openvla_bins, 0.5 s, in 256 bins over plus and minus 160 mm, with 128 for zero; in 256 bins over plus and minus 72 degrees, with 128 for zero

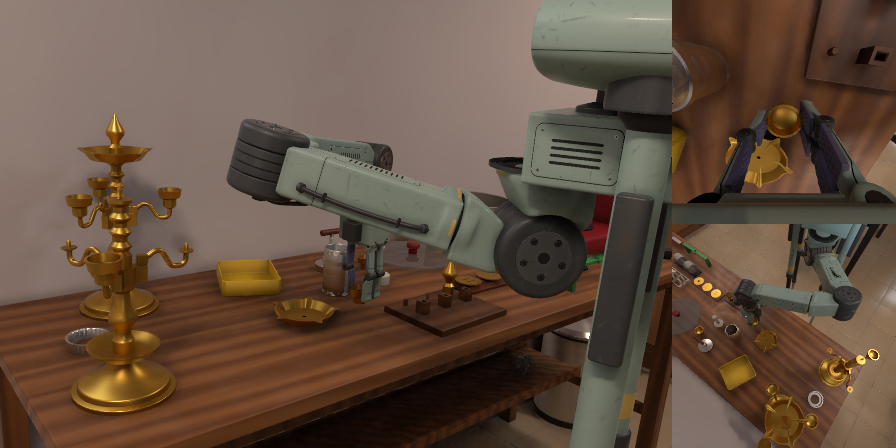R 47 122 1227, -6 97 24, 75 21 -63, 40. Base. Camera 467, 6 -97 -24

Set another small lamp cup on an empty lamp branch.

85 83 65 131 84 117 54 128 128 128
